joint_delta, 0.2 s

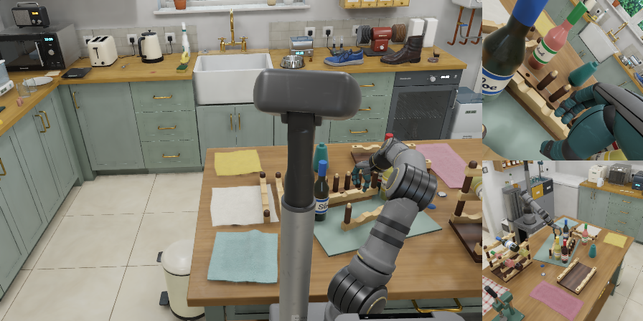R joints 56 32 41 86 8 41 -47, 559 -144 146, 0 4 -100, 95 31 1, 34, tips 13 16 104, 20 63 105, 5 63 105. Torso joints 579. Base. Camera -539 232 908, 86 2 -51, 0 -100 -4

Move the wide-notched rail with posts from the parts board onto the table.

R529598500449477517378500t500500499i500500500m500500500
